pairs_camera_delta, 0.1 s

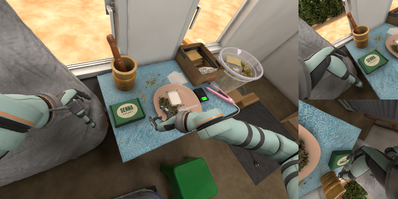R 27 53 467, -38 -48 79, -71 70 8, 31, tips 12 10 104, 14 69 107, 5 37 62. L -172 31 356, 30 47 83, 40 73 -56, 60, tips 13 10 103, 13 -89 104, 5 -36 62. Base. Head -17 30. Camera 535, 15 -50 -85

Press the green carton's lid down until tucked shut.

R: position x=+24 y=-20 z=-9 rotation rx=-7.7 ry=-1.1 rz=+3.1 grip=+5 thumb thumb_x=+0 thumb_y=-3 thumb_z=+0 index index_x=-1 index_y=+3 index_z=-1 middle middle_x=+0 middle_y=+0 middle_z=+0 | L: position x=+0 y=+0 z=+0 thumb thumb_x=+0 thumb_y=+0 thumb_z=+1 index index_x=+0 index_y=+1 index_z=+1 middle middle_x=+0 middle_y=+0 middle_z=+0 | base forward=+0 left=+0 turn_left=+0.0
